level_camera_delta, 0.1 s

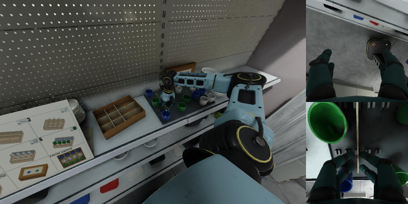R 91 500 479, 0 100 -1, 91 0 42, 13, tips 18 -14 131, 19 15 131, -19 14 131, -19 -15 131. L -521 419 -162, 0 100 0, 74 0 67, 112, tips 19 66 131, 19 -66 131, -19 -66 131, -19 66 131. Base. Head -42 43. Camera 544, 0 69 73, 100 0 0

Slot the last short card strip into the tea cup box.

R500501500500500500498t500502500i500498500m500498500r500503500 L500500500500500500500 B500500500
